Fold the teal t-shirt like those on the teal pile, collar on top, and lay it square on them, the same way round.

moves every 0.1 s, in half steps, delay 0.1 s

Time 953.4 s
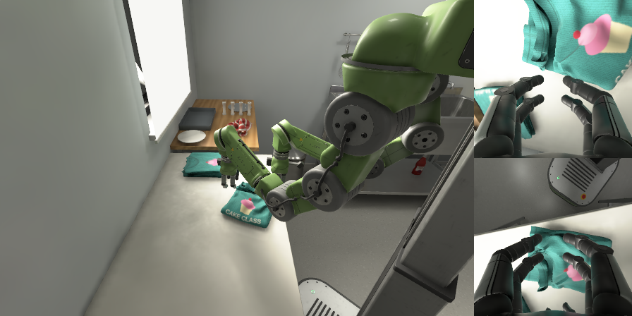C532 R544654440500600500479500402033t518476646i518524647m482524647r482475646e616610420 L496654447506597525478526406027t518522646i518479647m482478647r482522647e539613373

R508502510500508500500t500498500i500502500m500502500r500498500 L520514469484514503500t500490497i500515495m500515495r500485495
R508502510500510500500 L519516473484516503500t500497501i500503501m500503501r500497501
R509502512500510502500t500498500i500502500m500502500r500498500 L516520478483516506500t500498501i500501502m500501502r500499502
R511504512500508500500 L511520485485514505500t500500502i500498503m500498503r500502503
R510504510500508500500t500498500i500502500m500502500r500498500 L508520492487512505500t500495499i500507498m500507498r500493498
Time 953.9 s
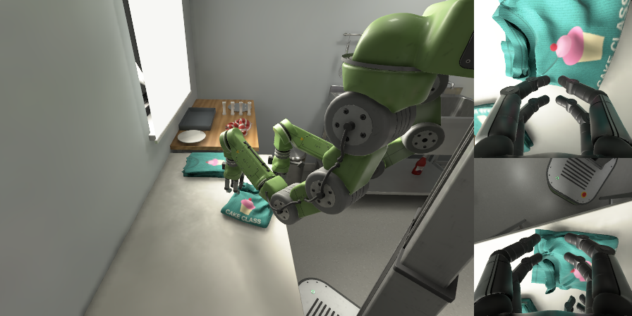C532 R546655443500600500471500404038t518473646i518527647m482527647r482473647e618611420 L500659439503599511465511407013t518515646i518486646m482485646r482514646e542614372

R510502510500510500500 L505522497492508502500t500499500i500501500m500502500r500499500
R508502510502510500500t500498500i500502500m500502500r500498500 L504526499496504501500t500495498i500507497m500507497r500493497
R508502510502508500500 L504530501t500501501i500497501m500497501r500503501
R508502510500508500500i500502500m500502500r500498500 L505530505
R508502510500508500500t500499500r500499500 L506528507m500496502
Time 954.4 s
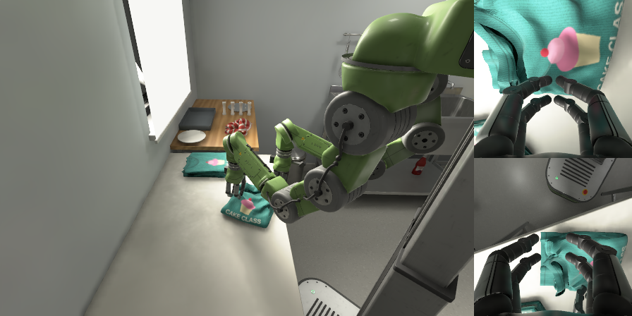C532 R548656446500600500465500406043t518471646i518529647m482529647r482471647e619611420 L501665439503600505460506409004t518511645i518491645m482491645r482509645e542615372

R508502508500506500500 L504522507
R505502505500504502500 L503516505
L503510503
R502500500500502500500
L502502500i500499501
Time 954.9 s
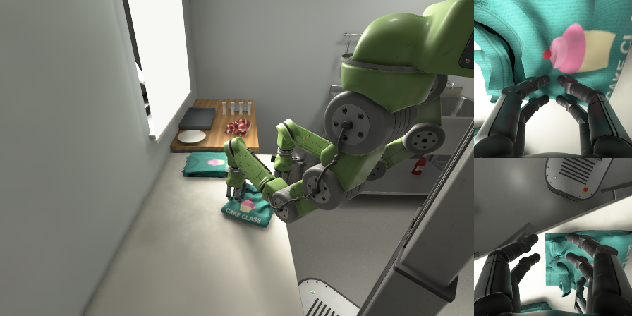C532 R550656448499600500460500408045t518470646i518530647m482530647r482470647e620612420 L502670441502600505460506408009t518513647i518488646m482487647r482513646e542615373

R502498500
hold
Li500498501
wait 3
L502502500i500498500
L502504500
L502506500t500502499i500497500m500499500r500502500
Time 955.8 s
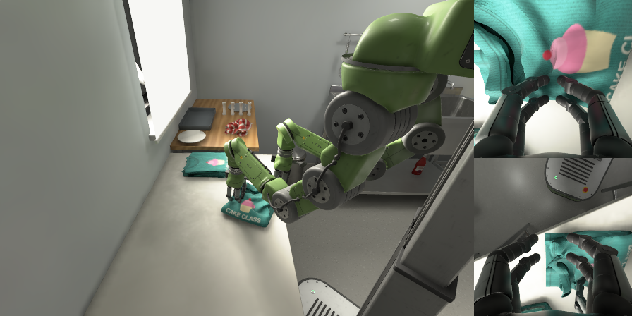C532 R550656448500600500460500408045t518470646i518530647m482530647r482470647e619611420 L502671441502600505460506409010t518513647i518487646m482487647r482513646e542615373

Lt500504499i500495500m500497500r500503500
L503502503t500503500i500495501m500498500
L503502505t500507501i500491501m500494500r500506501
L505502505i500491501
L505502505t500509501i500489501m500491501r500508501
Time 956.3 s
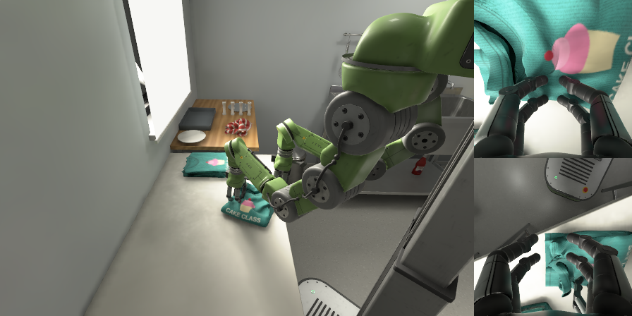C532 R550656448500600500460500408045t518470646i518530647m482530647r482470647e619611420 L502671442502600505460506409018t519517646i518483646m482484646r482516646e542615374

L505500505
Lt500509500i500491500m500490500r500510500
L503502503t500508501i500493500m500492500
L503502503t500510501i500491500m500490500r500510500
L505500505t500511501i500491500m500491500r500509500
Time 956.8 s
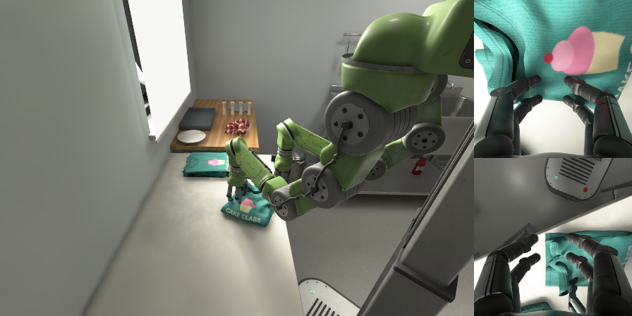C532 R550656448500600500460500408045t518470646i518530647m482530647r482470647e619611420 L503671444502600505460506408036t519525646i518473646m482474646r482526646e542615375

L505500503t500511501i500492500m500491500r500509500
L503502503t500511501i500492500m500491500r500509500
L503502503t500509501
L505502503m500496499r500504499
L505502503t500501500i500500501m500501500r500499500
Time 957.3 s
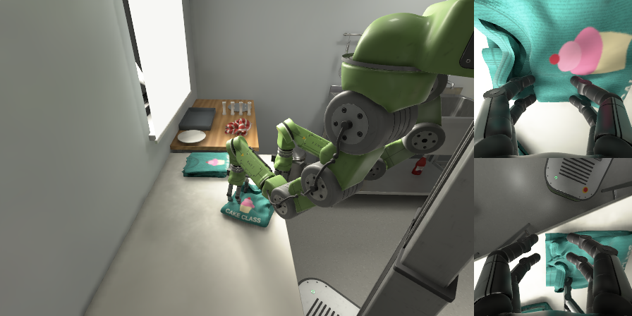C532 R550656448500600500460500408045t518470646i518530647m482530647r482470647e619611420 L504671445502600505460506409056t518535646i518463646m482463646r482537646e542614376

L503502503t500495500i500507500m500507500r500493500
L503502503t500496500i500506500m500506500r500494500
L505500503t500499500i500501499m500501500r500499500
L505500505t500505500i500495500m500495500r500505500
L505500505t500502500i500497500m500497500r500502500
